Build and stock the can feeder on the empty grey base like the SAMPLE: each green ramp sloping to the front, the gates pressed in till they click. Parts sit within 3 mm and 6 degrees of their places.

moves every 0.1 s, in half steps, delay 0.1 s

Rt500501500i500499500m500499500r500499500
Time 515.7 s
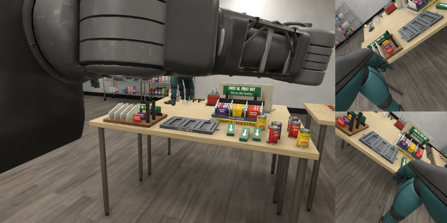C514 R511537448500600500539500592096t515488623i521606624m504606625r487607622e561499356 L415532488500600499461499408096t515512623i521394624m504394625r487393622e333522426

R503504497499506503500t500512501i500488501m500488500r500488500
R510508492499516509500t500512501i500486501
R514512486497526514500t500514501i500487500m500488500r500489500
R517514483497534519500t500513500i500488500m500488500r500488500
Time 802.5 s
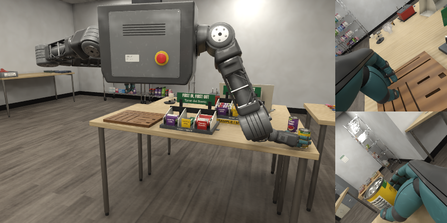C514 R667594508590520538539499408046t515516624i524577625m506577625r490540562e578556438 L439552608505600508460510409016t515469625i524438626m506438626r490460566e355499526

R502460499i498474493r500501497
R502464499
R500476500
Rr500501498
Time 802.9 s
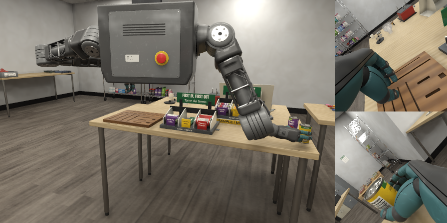C514 R667587508590520538539499408046t514516624i524576625m506576625r490541559e578555436 L439552608505600508460510409016t515469625i524438626m506438626r490460566e355499526

hold
hold
R492466505501498494500r500501498
R478434514503496489500e504492481
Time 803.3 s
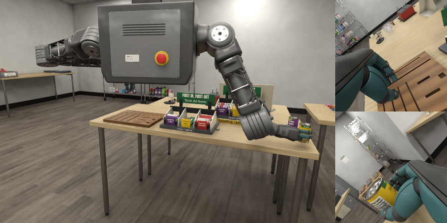C514 R666585508590519539540499408046t514516624i524576625m506576625r490543556e578555435 L439552608505600508460510409016t515469625i524438626m506438626r490460566e355499526

R455424526506490480500e502492480
R436436538508486471500e497496488
R424446545511484465500
R424450548510484463500
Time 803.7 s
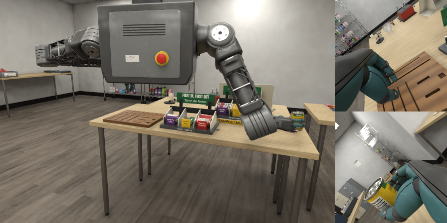C514 R657572514589505545546497411046t514516624i524576625m506576625r490543555e578554432 L439552608505600508460510409016t515469625i524438626m506438626r490460566e355499526

R425450547510482463500
R427448546510482463500e505502511
R425448547510482463500e510502515
R426448548510484463500e511504521
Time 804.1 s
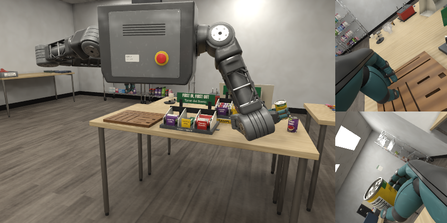C514 R641561523581480555554490416046t514516624i524576625m506576625r490543555e577555434 L439552608505600508460510409016t515469625i524438626m506438626r490460566e355499526

R428450547510484463500
R428450547510484463500
R428450547510482463500
R428448547510482463500
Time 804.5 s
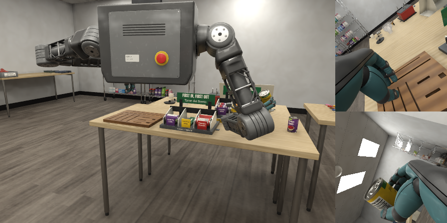C514 R625550533567457561559481422046t514516624i524576625m506576625r490543555e578556438 L439552608505600508460510409016t515469625i524438626m506438626r490460566e355499526

R429448549510482463500e518502536
R429448549510484463500e520502539
R429446549510484463500
R429446549510482463500
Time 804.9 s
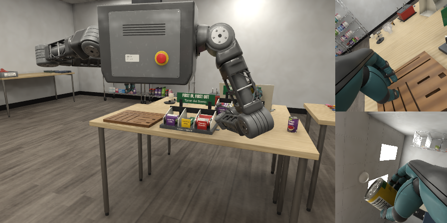C514 R610539542546439564562471427046t514516624i524576625m506576625r490543555e581557446 L439552608505600508460510409016t515469625i524438626m506438626r490460566e355499526

R429446549510482463500
R429446549510482463500
R429446549510484463500
R429446549510484463500
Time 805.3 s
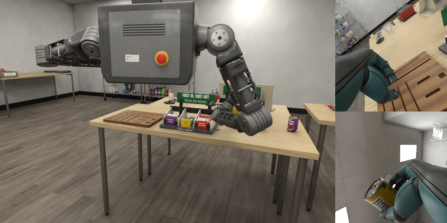C514 R595528552521426563562460432046t514516624i524576625m506576625r490543555e583557454 L439552608505600508460510409016t515469625i524438626m506438626r490460566e355499526

R429446549508482464500e522490554
R429446549508482464500
R433448547510482463500
R436454545510484463500
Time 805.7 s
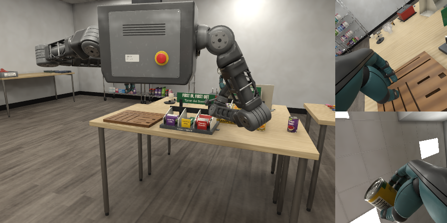C514 R579518561495420559558449436046t514515624i524576625m506576625r490543555e587556465 L439552608505600508460510409016t515469625i524438626m506438626r490460566e355499526

R443462541508484464500
R450472536507486462500
R458480531509486461500
R461486529509488461500
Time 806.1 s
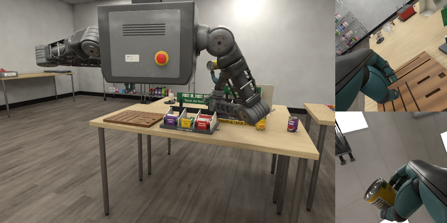C514 R566511569465421551549438438046t514515624i524576625m506576625r490543555e591552478 L439552608505600508460510409016t515469625i524438626m506438626r490460566e355499526

R465492527507488462500
R468496525507488462500
R472500522506488461500t506548481i497475493
R475502520506488461500
